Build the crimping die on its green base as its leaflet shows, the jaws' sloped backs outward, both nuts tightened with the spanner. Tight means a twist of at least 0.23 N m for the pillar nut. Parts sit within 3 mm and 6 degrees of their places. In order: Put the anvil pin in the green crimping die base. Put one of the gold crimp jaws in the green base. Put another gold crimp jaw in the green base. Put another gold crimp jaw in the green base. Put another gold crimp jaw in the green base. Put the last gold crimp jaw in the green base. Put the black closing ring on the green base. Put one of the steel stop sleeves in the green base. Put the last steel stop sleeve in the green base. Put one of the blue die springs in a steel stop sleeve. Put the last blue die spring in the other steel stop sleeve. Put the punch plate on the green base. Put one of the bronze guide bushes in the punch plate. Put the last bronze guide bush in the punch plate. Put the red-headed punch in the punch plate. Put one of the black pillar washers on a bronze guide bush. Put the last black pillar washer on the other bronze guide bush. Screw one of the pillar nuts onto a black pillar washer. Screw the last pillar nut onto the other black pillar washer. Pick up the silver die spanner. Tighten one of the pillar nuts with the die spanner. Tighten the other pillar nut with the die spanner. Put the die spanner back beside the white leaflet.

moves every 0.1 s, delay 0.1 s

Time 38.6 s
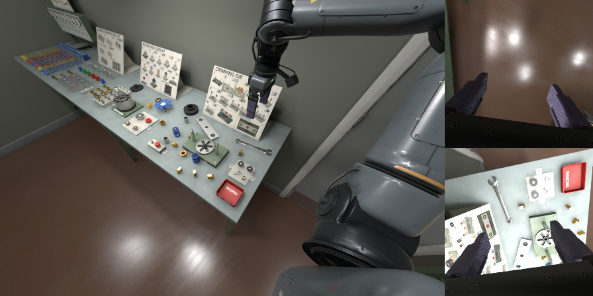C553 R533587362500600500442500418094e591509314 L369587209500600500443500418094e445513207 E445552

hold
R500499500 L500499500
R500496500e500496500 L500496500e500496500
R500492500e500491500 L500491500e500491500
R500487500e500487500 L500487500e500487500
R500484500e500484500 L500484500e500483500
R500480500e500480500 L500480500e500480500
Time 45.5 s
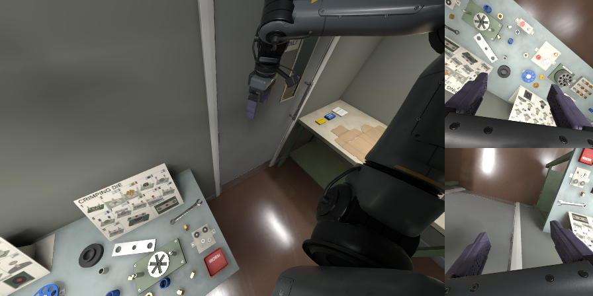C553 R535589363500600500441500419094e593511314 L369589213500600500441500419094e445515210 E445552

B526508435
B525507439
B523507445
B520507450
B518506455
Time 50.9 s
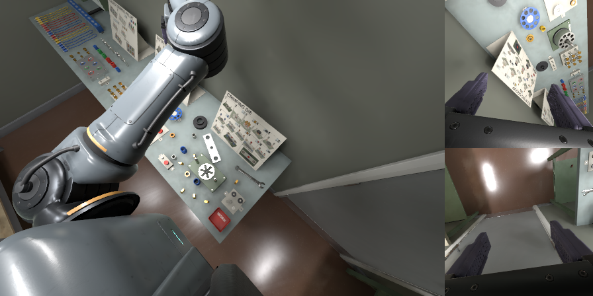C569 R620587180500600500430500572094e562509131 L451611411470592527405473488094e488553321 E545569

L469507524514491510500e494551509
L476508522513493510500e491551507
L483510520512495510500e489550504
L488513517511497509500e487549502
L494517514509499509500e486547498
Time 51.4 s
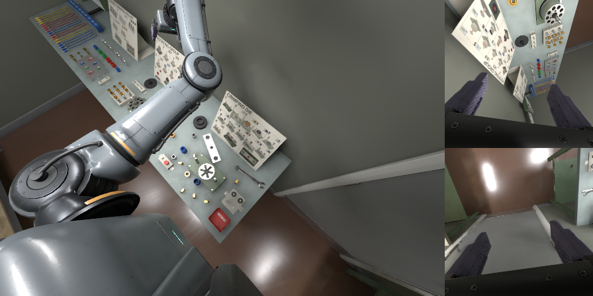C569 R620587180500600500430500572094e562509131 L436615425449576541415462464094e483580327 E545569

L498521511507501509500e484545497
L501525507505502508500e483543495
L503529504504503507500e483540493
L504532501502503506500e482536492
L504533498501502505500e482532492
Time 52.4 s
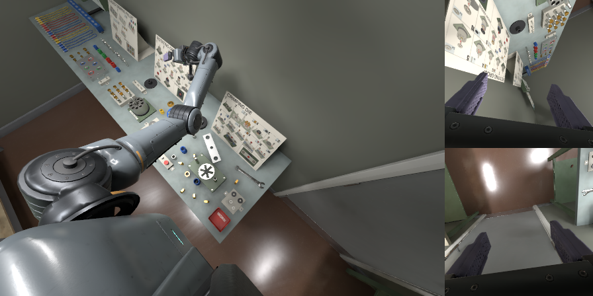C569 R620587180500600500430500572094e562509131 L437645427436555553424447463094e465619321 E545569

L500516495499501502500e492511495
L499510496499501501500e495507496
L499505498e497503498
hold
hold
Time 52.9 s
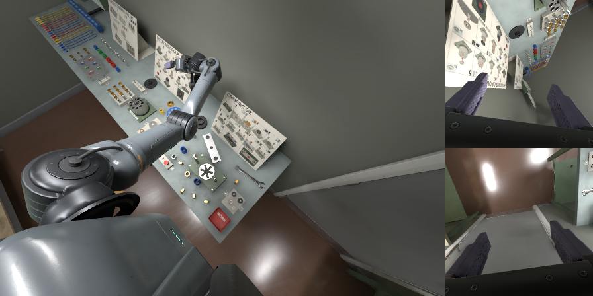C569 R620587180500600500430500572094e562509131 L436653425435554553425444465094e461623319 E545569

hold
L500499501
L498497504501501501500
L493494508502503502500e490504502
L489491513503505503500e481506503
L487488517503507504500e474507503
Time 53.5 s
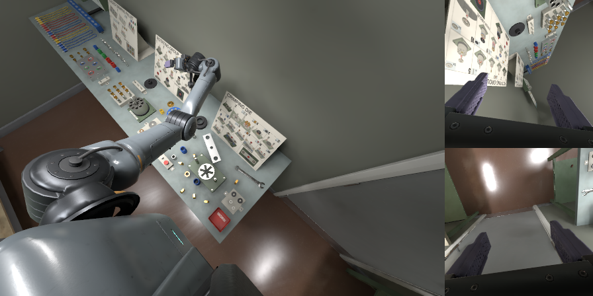C569 R620587180500600500430500572094e562509131 L435652426435552555425443465094e459624319 E545569

L488487519502510506500e467508503
L489488519500512509500e460508503
L490493516498514511500e454507502
L493499512495515513500e449505500
L495509505492515515500e446502499
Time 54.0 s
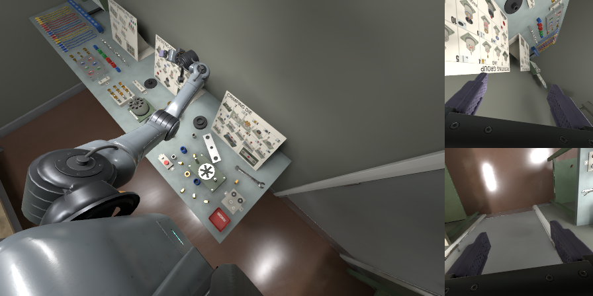C569 R620587180500600500430500572094e562509131 L429645436440542568428433479094e440628321 E545569

L495521497489515517500e444499497
L492534488487514519500e444494495
L484544479486511521500e445489494
L474550470485508522500e449486494
L464550463484506523500e453483493
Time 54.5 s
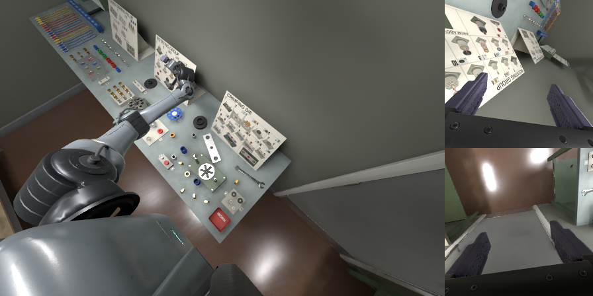C569 R620587180500600500430500572094e562509131 L424659433445538574454412510094e411625320 E545569

L455545458484504523500e458480494
L450537458485501522500e465479495
L450528461488500520500e472480496
L454519465490499517500e478482497
L462512472492499514500e484486497
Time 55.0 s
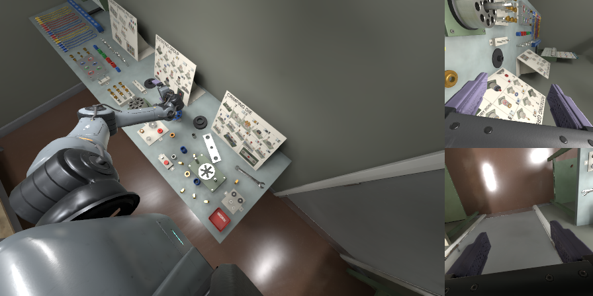C569 R620587180500600500430500572094e562509131 L400681411434530569495407537094e390614318 E545569

L474506482495499509500e490491498
L487503491498499504500
hold
L500500500500500500500
hold
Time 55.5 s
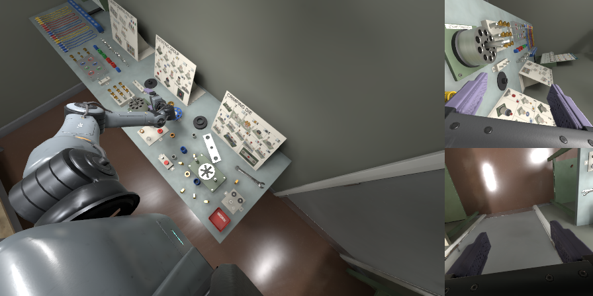C569 R620587180500600500430500572094e562509131 L387685403429525566509411544094e385610317 E545569

hold
L501500501
L505501502499503500500
L513503505497507500500
L523506508495512500500
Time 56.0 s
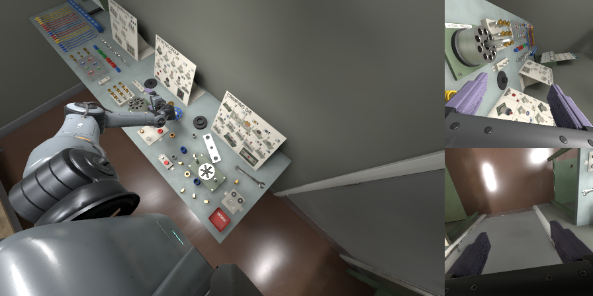C569 R620587180500600500430500572094e562509131 L388685403430525567510411544094e385610318 E545569

L533510508492518501500e501490508
L539515505489523501500e499484510
L542519500486526500500e498482509
L542525489483527500500e497480508
L538532476479528501500e497478508
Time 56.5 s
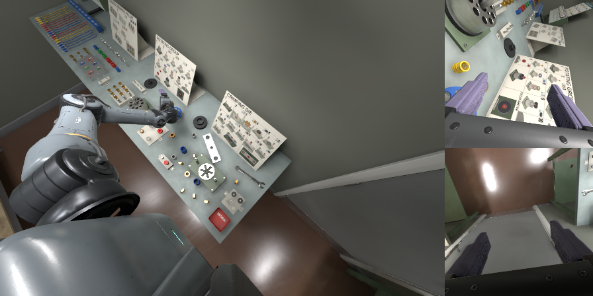C569 R620587180500600500430500572094e562509131 L406691405457538582529420552094e385604321 E545569

L530536463475527501500e495477506
L518537449473525500500e492474504
L506537435470522500500e492475503
L494534424468519501500e491476501
L485528418468515501500e490479498
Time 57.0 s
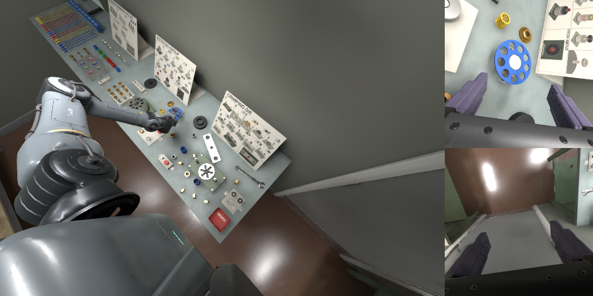C569 R620587180500600500430500572094e562509131 L419711382494574567558448563094e382591324 E545569

L479520416469510501500e490480497
L476512418471507501500e491483496
L477506425474505500500e491485496
L479501434477502500500
L485498449482501500500
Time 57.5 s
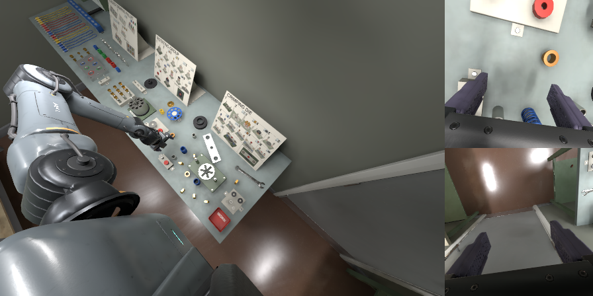C569 R620587180500600500430500572094e562509131 L408720338501598519571486569094e377581323 E545569

L490497465488501501500
L495498482494500501500
hold
L500500500
hold
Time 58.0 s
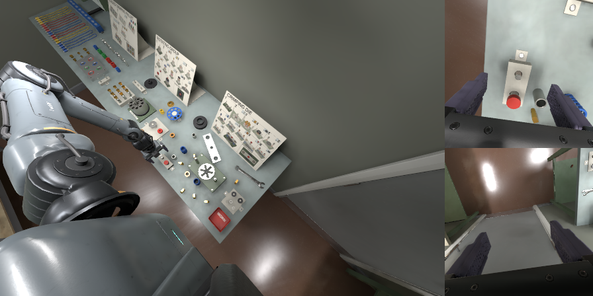C569 R620587180500600500430500572094e562509131 L403719322500600500572500569094e375579321 E545569

hold
L500500500500500500460
L500500500500500500460
L500500500500500500460
L500500500500500500460
L500500500500500500460
L500500500500500500462
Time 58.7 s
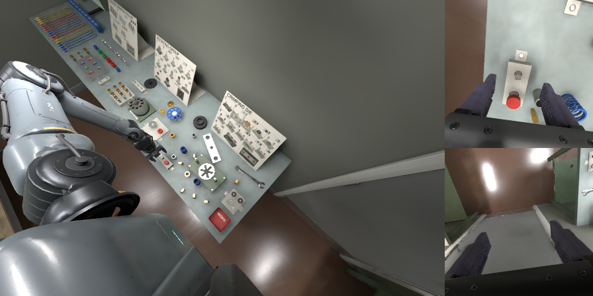C569 R620587180500600500430500572094e562509131 L403719322500600500572500569062e375579321 E545569

hold
hold
hold
hold
L500503500
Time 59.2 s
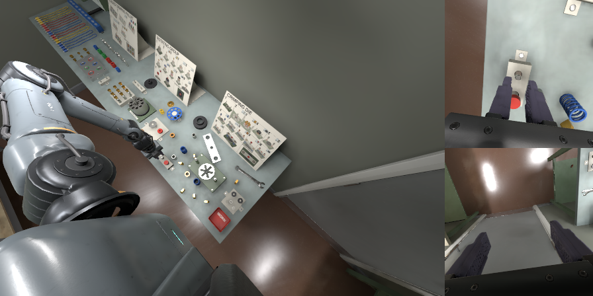C569 R620587180500600500430500572094e562509131 L403719322500600500572500569024e375579322 E545569

L500509500
L500515499
L500519499
L500519499
L500515500
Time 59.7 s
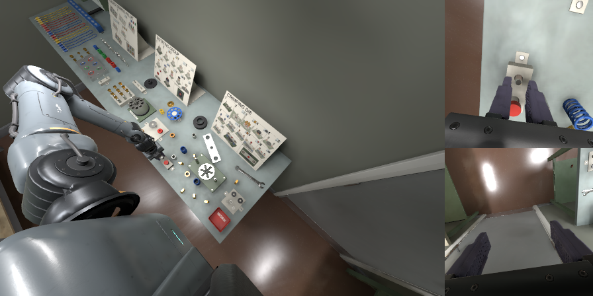C569 R620587180500600500430500572094e562509131 L403725321500600500572500569024e378584323 E545569

L500510500
L499506500
hold
hold
L500500500500500500476
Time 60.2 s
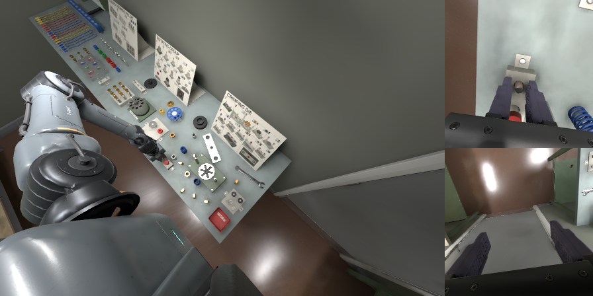C569 R620587180500600500430500572094e562509131 L403730321500600500572500569024e380588324 E545569

hold
hold
hold
hold
hold
hold
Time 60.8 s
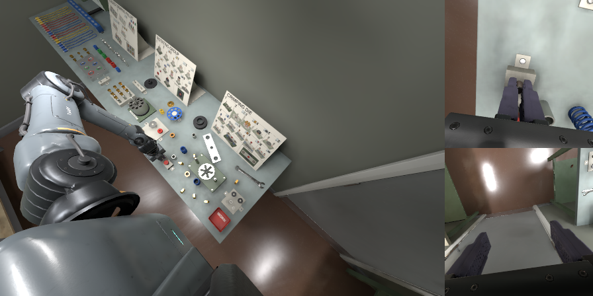C569 R620587180500600500430500572094e562509131 L403730321500600500572500569010e380588324 E545569

L500494500
L500487500
L505479499
L512473497
L526474493
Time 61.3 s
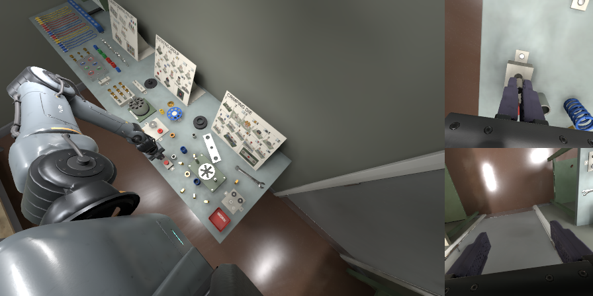C569 R620587180500600500430500572094e562509131 L404723321500600500572500569010e378584323 E545569

L539480488
L548489485
L551495485
L551498485e524520515
L550498484
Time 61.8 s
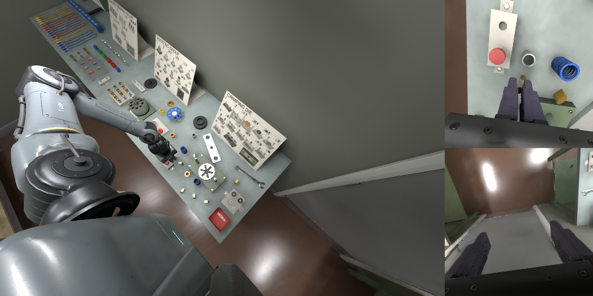C569 R620587180500600500430500572094e562509131 L427716314500600500572500570010e380584325 E545569

L551498485
L550499484
L551499485
L551499485e543523512
L549502485
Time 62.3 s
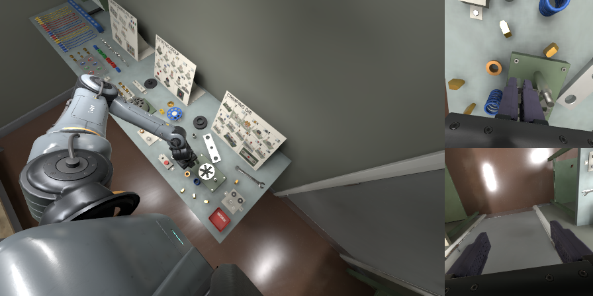C569 R620587180500600500430500572094e562509131 L455715305500600500572500569010e399598332 E545569

L547505486
L535509488
L520512493
L507510498
L502504500500500499500
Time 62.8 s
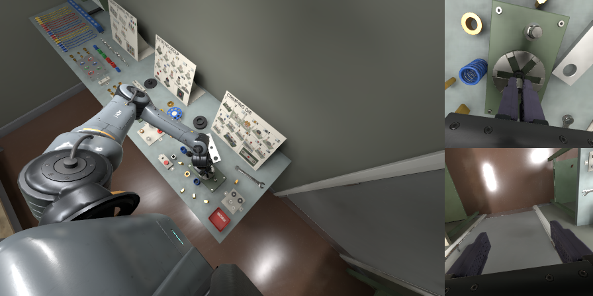C569 R620587180500600500430500572094e562509131 L473719299499600500572500569010e419609334 E545569

hold
hold
L500505499
L499510499
L499511499
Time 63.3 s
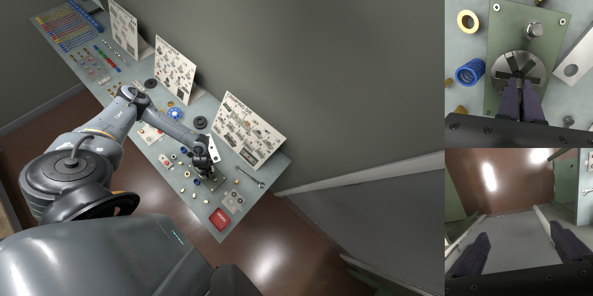C569 R620587180500600500430500572094e562509131 L474721299500600500572500569010e420610333 E545569

L500509500
L500508500
L500508499
L500505500
hold
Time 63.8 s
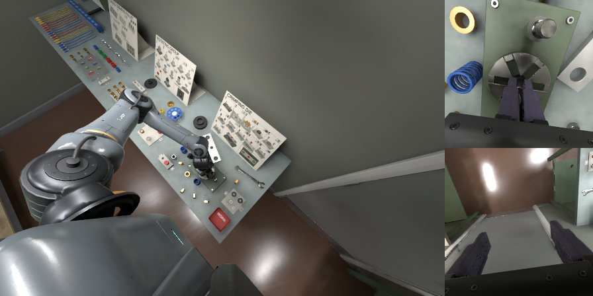C569 R620587180500600500430500572094e562509131 L473726298500600500572500569010e421613332 E545569

hold
hold
L500500499500500500510
hold
L500500500
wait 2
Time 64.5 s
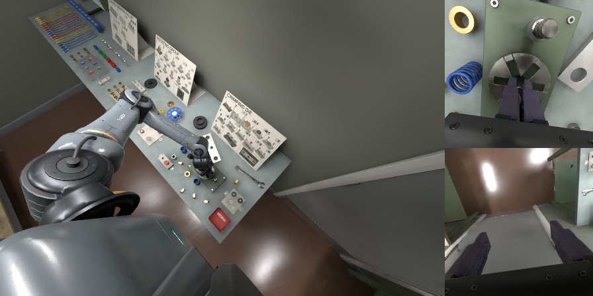C569 R620587180500600500430500572094e562509131 L473726298500600500572500569013e420613332 E545569

L500500500
L500499500
L500492500
L499485498500501500500
L494483486500507500500e499493504
L488486473500515500500
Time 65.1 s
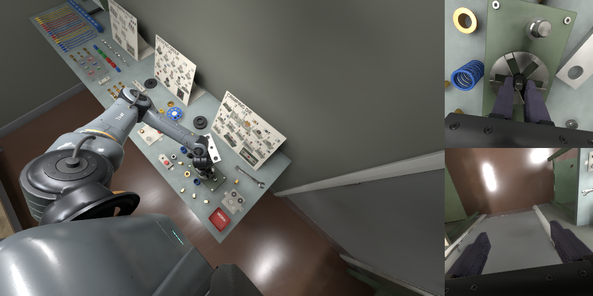C569 R620587180500600500430500572094e562509131 L473723298500600500572500569020e420611332 E545569

L484492463500520500500
L481498458500522501503
L481500456500524500500
L482501456500524500500
L481501457500523500500e511514493
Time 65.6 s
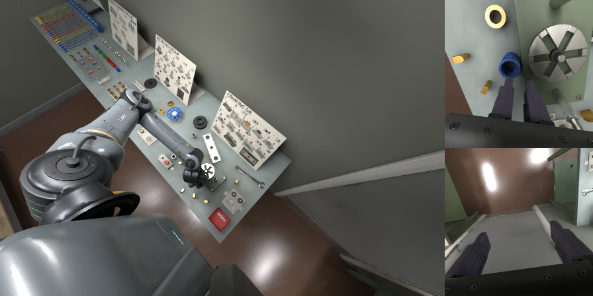C569 R620587180500600500430500572094e562509131 L464718278500600500593500538020e420613331 E545569

L484502461500521500500
L488505473500515500500
L493508484499508500500
L497506494500503500500
L499502498500501500500
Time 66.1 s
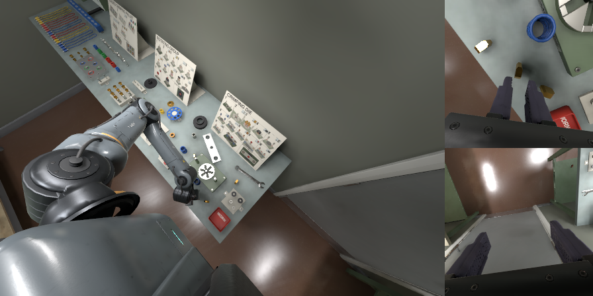C569 R620587180500600500430500572094e562509131 L457721261500600500600500506023e424620328 E545569

hold
hold
L500506501
L500514500500499500500
L500519500
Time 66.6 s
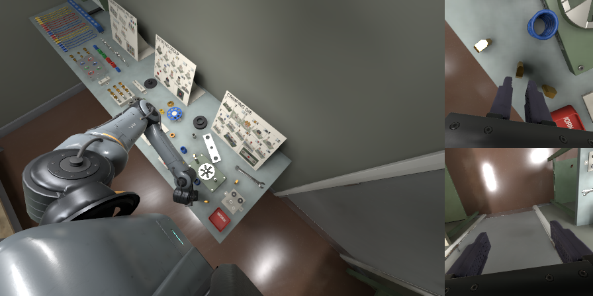C569 R620587180500600500430500572094e562509131 L456722261500600500600500505023e425621327 E545569

L501519500
L501516500
L500511500
L499506500
L500503500
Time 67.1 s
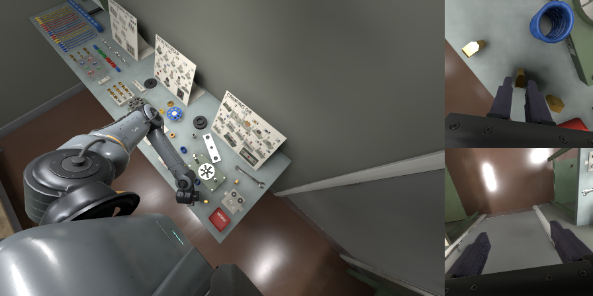C569 R620587180500600500430500572094e562509131 L456731261500600500600500506023e426624325 E545569

hold
hold
L500500500500500500477
hold
hold
hold
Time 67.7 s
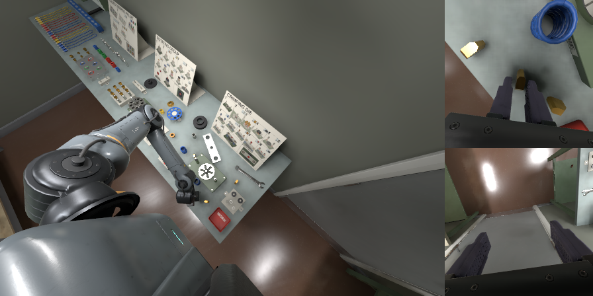C569 R620587180500600500430500572094e562509131 L456732261500600500600500506019e426624325 E545569

hold
hold
L500499500
L501493501
L502485504500499500500
L507476512500498500500e497487509
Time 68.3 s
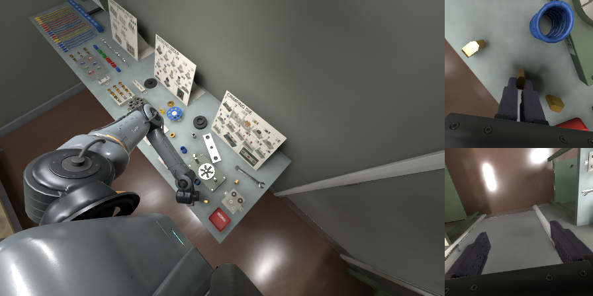C569 R620587180500600500430500572094e562509131 L457730261500600500600500506011e426623325 E545569

L512471520500496500500
L517471527500495500500
L519475531500495501500
L522483535500494501500
L524492537500493500500
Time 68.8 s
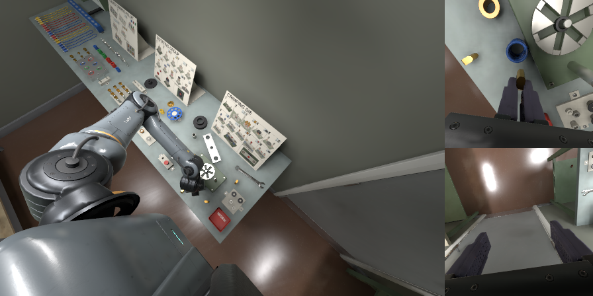C569 R620587180500600500430500572094e562509131 L465716274500600500599500514011e424615331 E545569

L523500537500493500500e506488507
L521506533500494500500
L514510521
L505512508501499500500
L501509502
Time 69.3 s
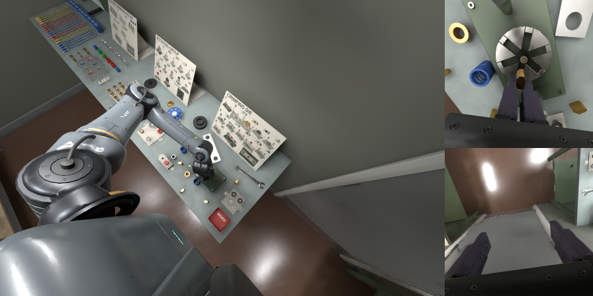C569 R620587180500600500430500572094e562509131 L475718290500600500597500524011e426610334 E545569

hold
hold
hold
L500505500
L500510500500499500500
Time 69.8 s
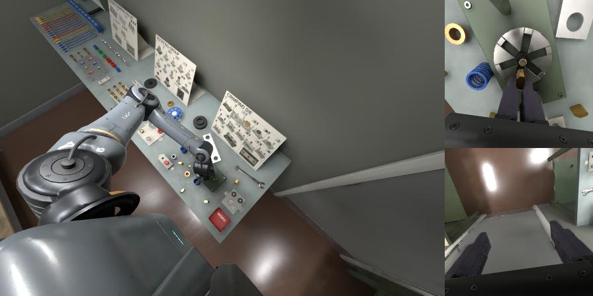C569 R620587180500600500430500572094e562509131 L476720290500600500597500524011e427611333 E545569

L500510499
L500508499
L500508500
L500508500
L500505500
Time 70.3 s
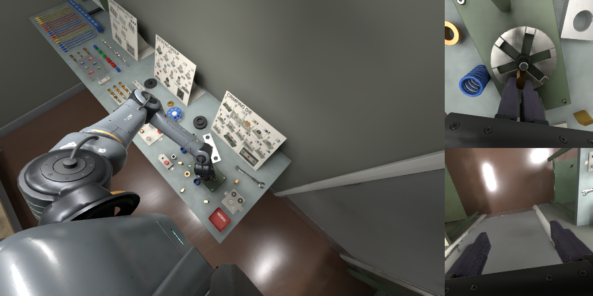C569 R620587180500600500430500572094e562509131 L475725290500600500597500525011e427613332 E545569

hold
hold
L500500500500500500510
L500500500500500500507
hold
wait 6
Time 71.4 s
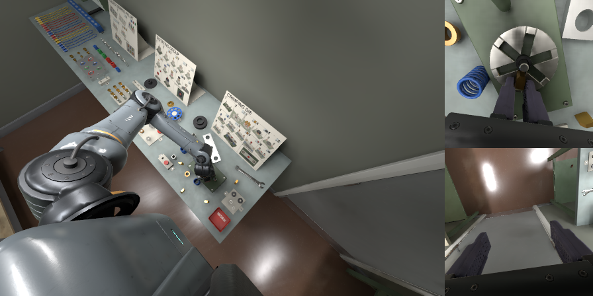C569 R620587180500600500430500572094e562509131 L475726290500600500597500525018e428614332 E545569

hold
L500498500
L500491501
L497484502500498500500
L484483509500487500500
L468487516499476500503
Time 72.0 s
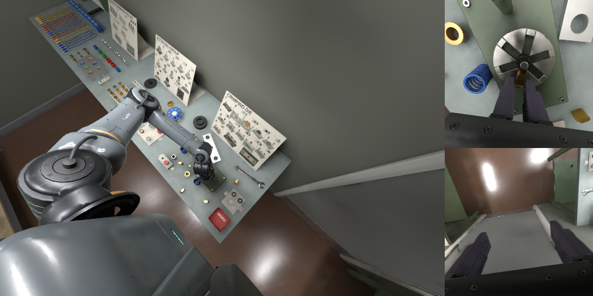C569 R620587180500600500430500572094e562509131 L474721291500600500596500528018e426612333 E545569

L457493522499470500500e453478500
L455498523500467500504e453477497
L455500523500465500500e454477493
L454501523500465500500e457477491
L454501524500466500500e462477490
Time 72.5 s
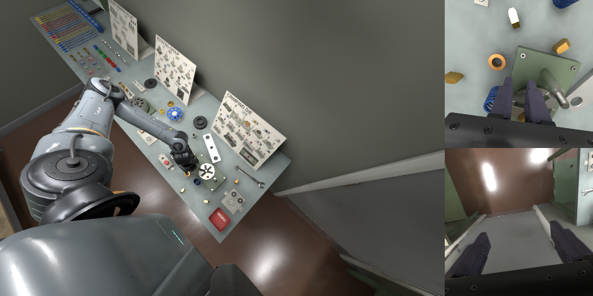C569 R620587180500600500430500572094e562509131 L451719303500600500562500578022e402601332 E545569

L458502522500469500500e469479490
L469505516500477500500e481486493
L483508510500487500503
L494506504500494500500
hold
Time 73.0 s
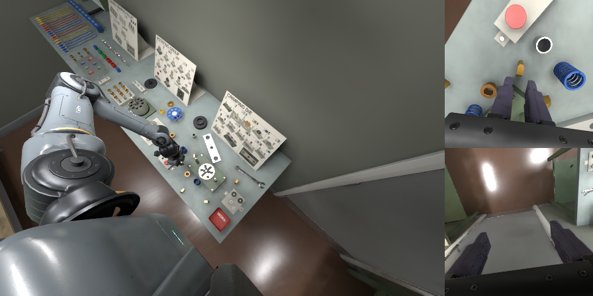C569 R620587180500600500430500572094e562509131 L435721312500600500523500597022e389593328 E545569

L499500500
hold
hold
hold
L501507499
L501514499
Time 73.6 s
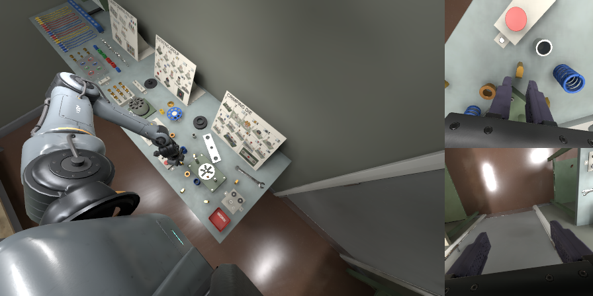C569 R620587180500600500430500572094e562509131 L434722312500600500523500597025e388593328 E545569

L501518500
L500519501
L500517500
L500512499
L500506500
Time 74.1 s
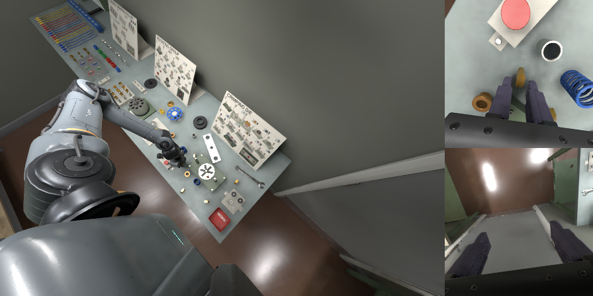C569 R620587180500600500430500572094e562509131 L435731312500600500523500597025e392599328 E545569

L500503500500500500475
hold
hold
hold
hold
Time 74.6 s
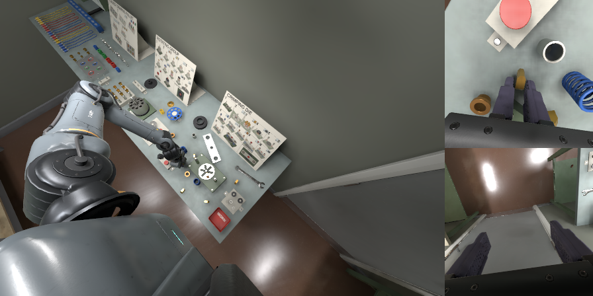C569 R620587180500600500430500572094e562509131 L435732312500600500523500597013e393600328 E545569

hold
L500498500
L501491500
L504483500501498500500
L513473499500492500500
